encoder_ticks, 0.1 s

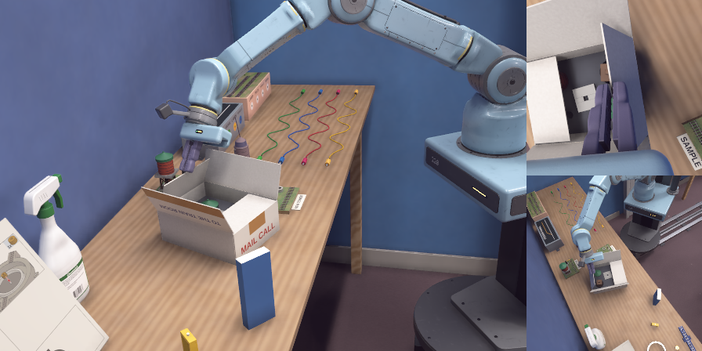R joints 12 55 10 65 24 45 99, 801 7 145, 47 43 -77, 63 -78 -5, 4. Torso joints 470. Base. Camera 928 1112 642, -23 -87 -44, -95 29 -8
2179,2677,2164,2788,2319,2556,3171,4,470,0,0,2048

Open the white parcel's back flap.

2198,2750,2162,2643,2276,2761,3183,5,470,0,0,2048
